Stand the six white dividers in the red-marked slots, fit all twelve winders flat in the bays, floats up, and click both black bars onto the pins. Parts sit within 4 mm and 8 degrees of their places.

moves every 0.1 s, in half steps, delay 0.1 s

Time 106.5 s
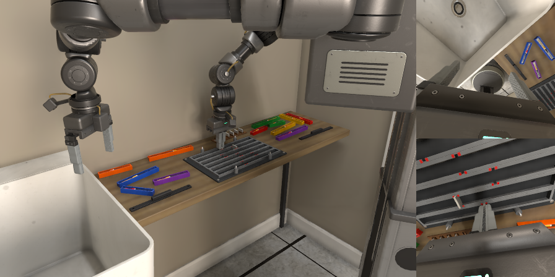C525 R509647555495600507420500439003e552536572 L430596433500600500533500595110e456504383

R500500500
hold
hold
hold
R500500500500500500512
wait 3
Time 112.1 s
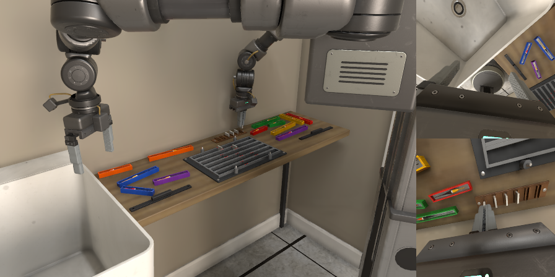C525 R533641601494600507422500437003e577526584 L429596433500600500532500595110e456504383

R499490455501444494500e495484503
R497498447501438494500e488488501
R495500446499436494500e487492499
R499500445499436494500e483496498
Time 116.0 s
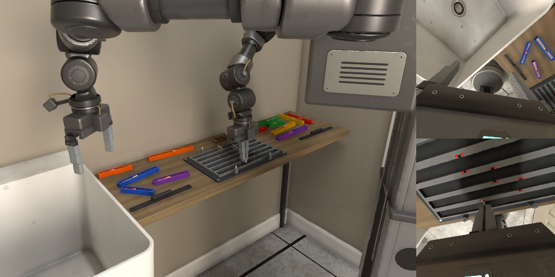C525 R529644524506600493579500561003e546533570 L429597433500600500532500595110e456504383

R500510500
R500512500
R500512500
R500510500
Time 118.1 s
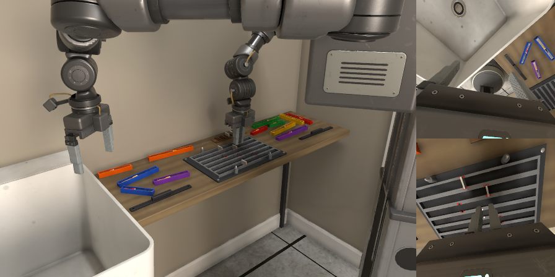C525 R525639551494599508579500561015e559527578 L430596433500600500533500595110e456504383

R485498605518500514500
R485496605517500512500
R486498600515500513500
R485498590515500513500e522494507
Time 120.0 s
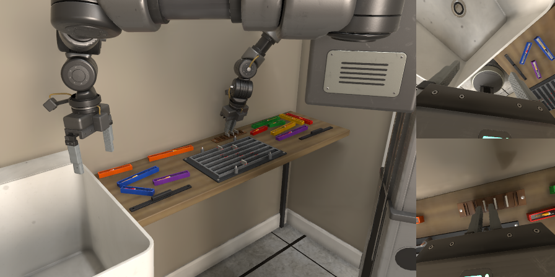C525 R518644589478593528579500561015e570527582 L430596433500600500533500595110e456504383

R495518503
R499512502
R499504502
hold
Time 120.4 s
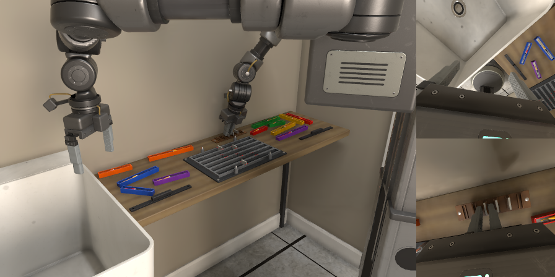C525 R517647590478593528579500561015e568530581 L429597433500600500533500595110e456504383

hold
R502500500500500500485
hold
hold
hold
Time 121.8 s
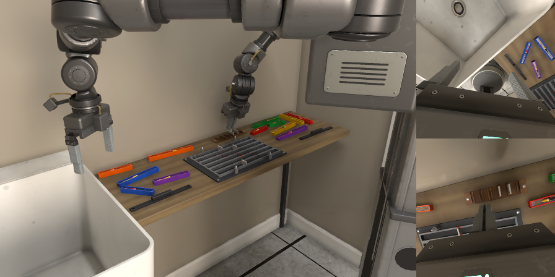C525 R519637578478593529579500561003e571524583 L430596433500600500533500595110e456504383

R519502392
R521500392
R519500392
R516502405e440532467
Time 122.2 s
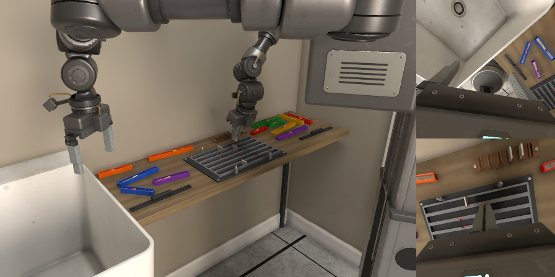C525 R524637555478593528579500561003e564529580 L430596433500600500532500595110e456504383

R512506423e440528465
R508514451e460526473
R504520476
R504522491
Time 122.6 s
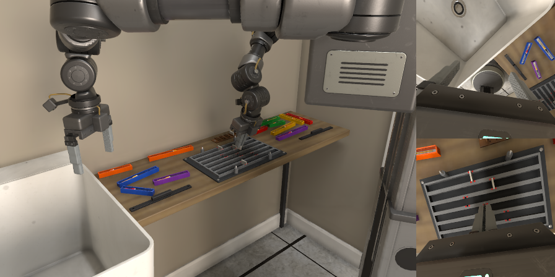C525 R526640540478593529579500561003e553536573 L429597433500600500533500595110e456504383

R501520498
R500514500
hold
R500502500
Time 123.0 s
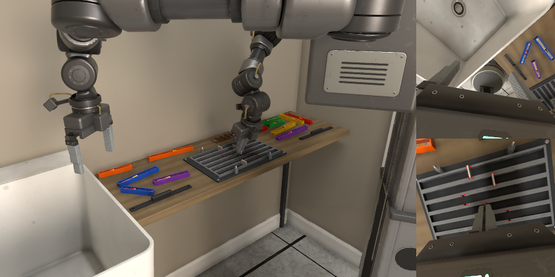C525 R526643540478593528579500561003e553538572 L430596433500600500533500595110e456504383

hold
hold
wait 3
R500502500
R500506500
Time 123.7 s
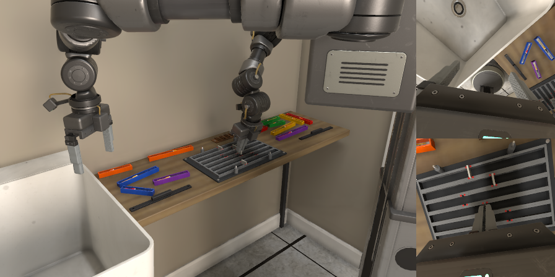C525 R526643540478593528579500561003e553538572 L429597433500600500532500595110e456504383

R502508500
R501508498
R500508498
R500510500
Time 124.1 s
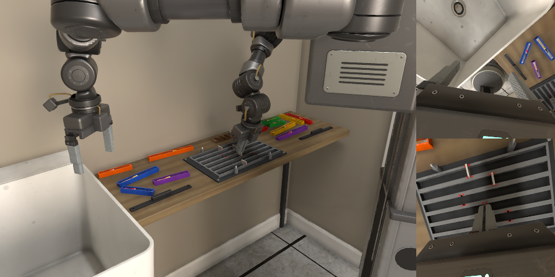C525 R526645540478593528579500561003e553539572 L430596433500600500533500595110e456504383

R500510500
R500508500
hold
R502502500
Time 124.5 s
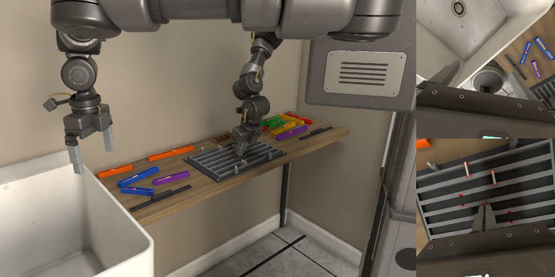C525 R526647540478593528579500561003e553540571 L429597433500600500533500595110e456504383

hold
hold
R500502500500500498512
hold
hold
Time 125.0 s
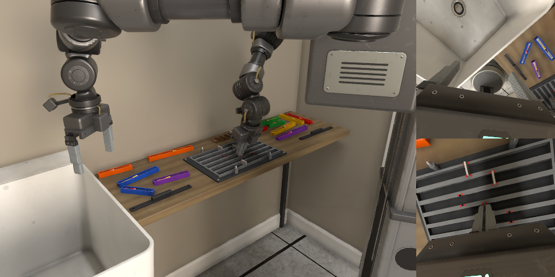C525 R526647540478593528579500561003e553540571 L430596433500600500532500595110e456504383

hold
R500488500
R500470502
R499460515
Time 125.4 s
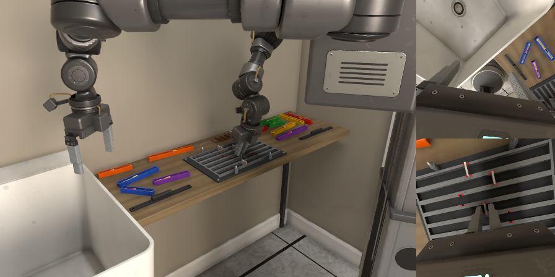C525 R526645540479594528579500561015e553540571 L429597433500600500533500595110e456504383

R499464537
R497476565
R497490587e558460535
R498498599e561462532
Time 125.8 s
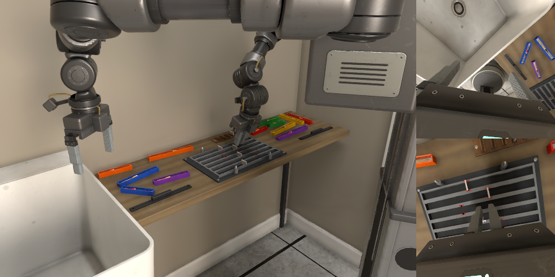C525 R526639553479594528579499561015e562531578 L429596433500600500533500595110e456504383

R498498601e558470525
R498498601e550474521
R496498602e543476516
R497498597e540486511
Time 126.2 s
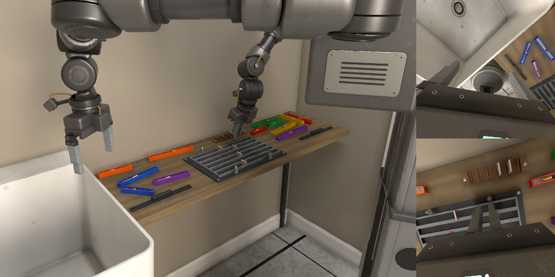C525 R525639572479594528579500561015e571526582 L430597433500600500533500595110e456504383

R498500591e537496507
R500504574
R496510552
R495514528
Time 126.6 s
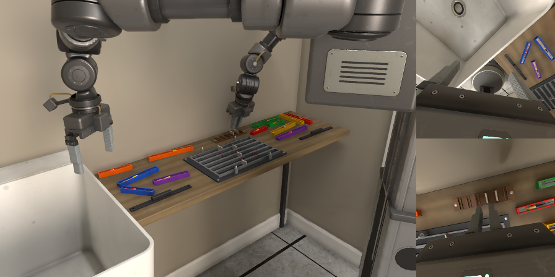C525 R525639590479594528579500561015e577525584 L430596433500600500532500595110e456504383

R495514514
R497512505
R499508502
R500504502
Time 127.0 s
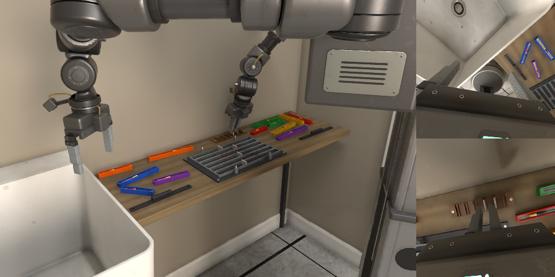C525 R524642593479594528579500561015e576526583 L429597433500600500533500595110e456504383

hold
hold
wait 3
R496508501
R492518500
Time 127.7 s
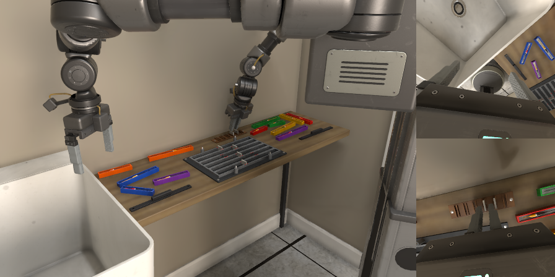C525 R524643593479594528579500561015e576527583 L429596433500600500532500595110e456504383

R492522502
R495518503
R499510502
R500504502
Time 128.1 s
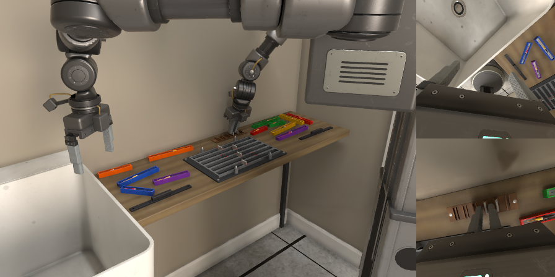C525 R522647594479594528579500561015e573530582 L429597433500600500533500595110e456504383

hold
hold
R500500498500500500485
hold
hold
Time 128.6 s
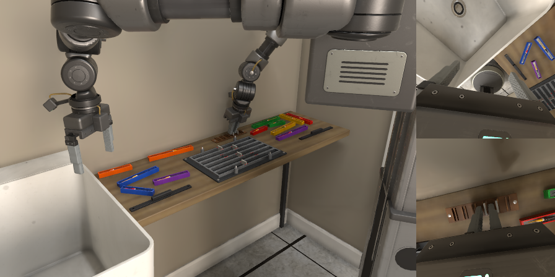C525 R522647594479594528579500561015e573530582 L429597433500600500533500595110e456504383

hold
hold
hold
R500480500
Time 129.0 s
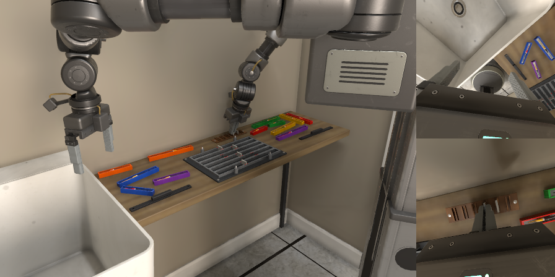C525 R522647594479594528579500561003e573530582 L430596433500600500532500595110e456504383

R500460498
R505452486
R512458466
R522474439
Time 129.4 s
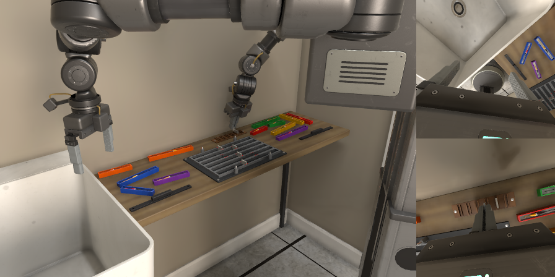C525 R523640592479593528579500561003e576526583 L429597433500600500532500595110e456504383

R529492417
R534500405e498506499
R534502403
R532500404
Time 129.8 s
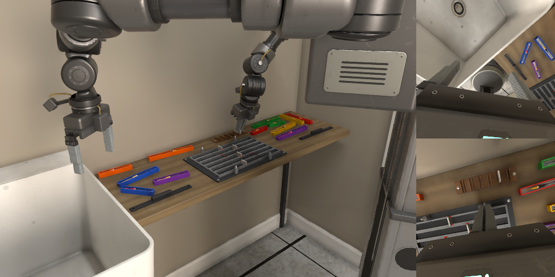C525 R530637571478593528579500561003e578526584 L430596433500600500532500595110e456504383

R534500403
R534502405
R531502410e461532483
R526504422e456532482
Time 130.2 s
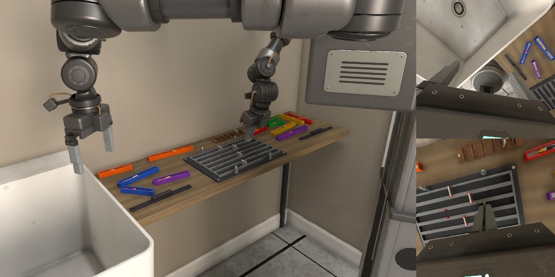C525 R537638553478593528579500561003e575530582 L430596433500600500533500595110e456504383

R520508439e462532480
R513516462e478528485
R508520482e489518490
R505520495
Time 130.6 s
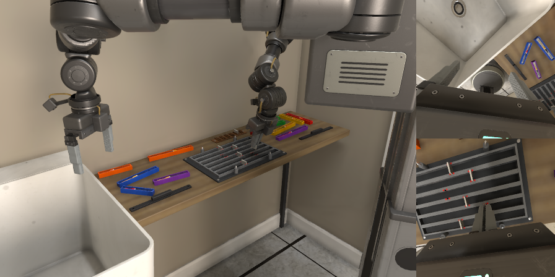C525 R540640542479593528579500561003e567537578 L429597433500600500533500595110e456504383

R501516498
R500512498
R500506500
R500502500
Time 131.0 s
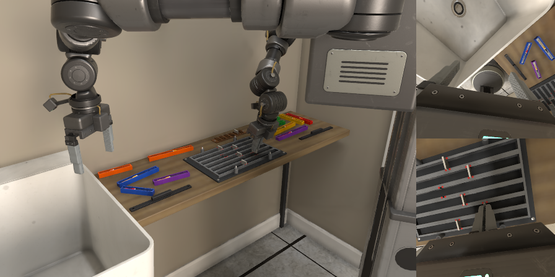C525 R541643542479594528579500561003e567539577 L429597433500600500533500595110e456504383

hold
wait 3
R500502500
R498504500
R500506500
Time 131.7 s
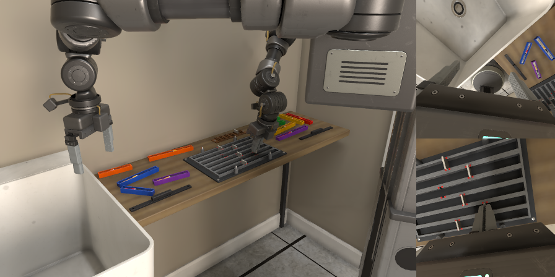C525 R541643542479594528579500561003e567539577 L429597433500600500533500595110e456504383

R500508500
R500508500
R500508500
R500508500
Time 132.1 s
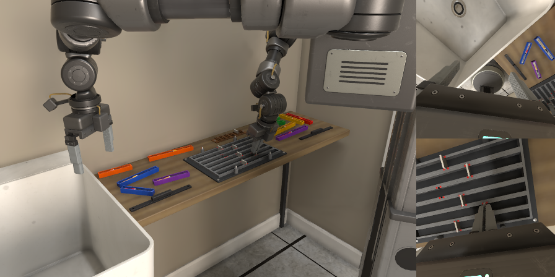C525 R541645542479594528579500561003e567540577 L429596433500600500533500595110e456504383

R500510500
hold
R500504500
hold
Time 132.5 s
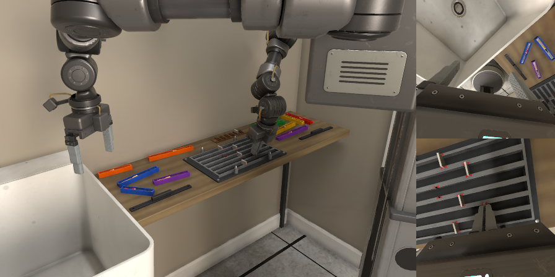C525 R541647542479594528579500561003e567541576 L430596433500600500533500595110e456504383

hold
R500500500500500500512
hold
hold
hold
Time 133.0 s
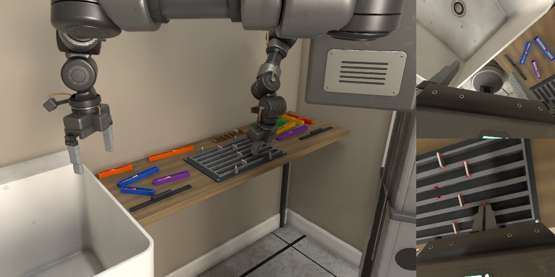C525 R541647542479593528579500561010e567541576 L429597433500600500533500595110e456504383

hold
hold
R500490500
R500470500
R498460515
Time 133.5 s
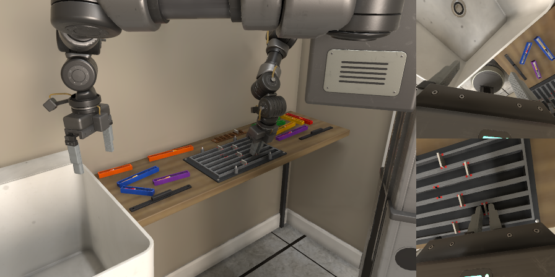C525 R541646542479593528579500561015e567541576 L429597433500600500533500595110e456504383

R492464543
R486478569
R483490589
R480498602e544460520
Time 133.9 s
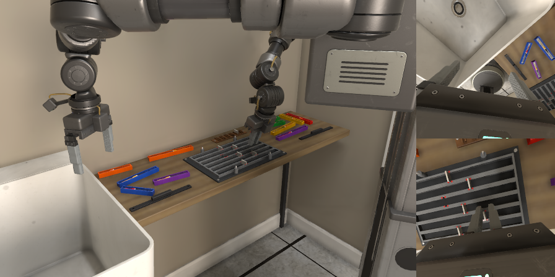C525 R539639550479593528579500561015e573533581 L429597433500600500532500595110e456504383

R478498604e539464517
R480498604e530472511
R480498604e523476509
R479498600e514484505
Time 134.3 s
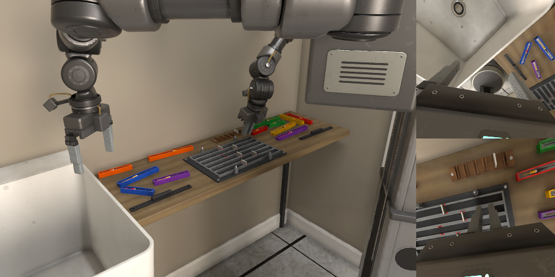C525 R535639572479594528579500561015e581526584 L429597433500600500533500595110e456504383

R482500595e507490502
R484504576
R487508555
R491514531
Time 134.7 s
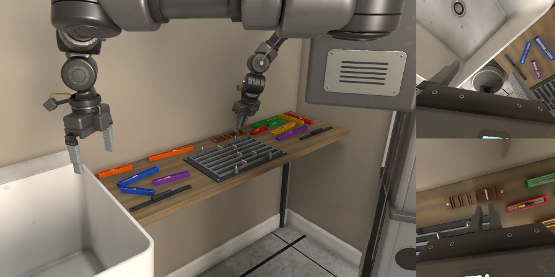C525 R530639592479594528579500561015e583524585 L430596433500600500532500595110e456504383

R494516516
R498512507
R499508502
hold
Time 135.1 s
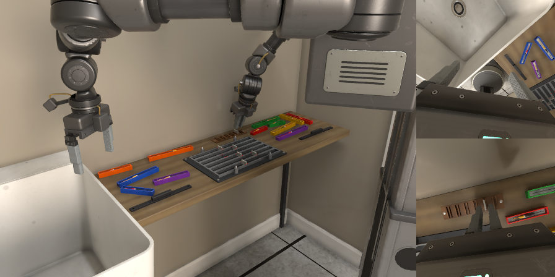C525 R529642597479594528579500561015e581525584 L429597433500600500532500595110e456504383

hold
hold
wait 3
R496510501
R494518501
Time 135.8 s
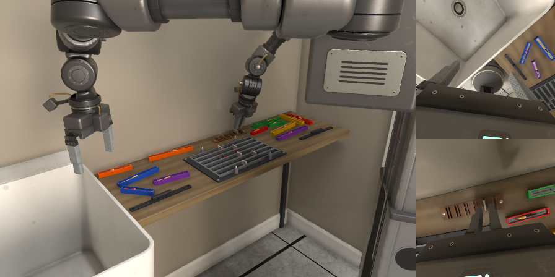C525 R529643597479593528579500561015e580526584 L430596433500600500533500595110e456504383

R494520501
R495518505
R497512503
hold
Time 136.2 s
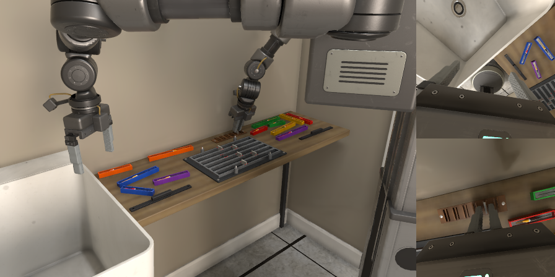C525 R527647597479594528579500561015e578529583 L429597433500600500533500595110e456504383

hold
R500500500500500502485
R500500500
hold
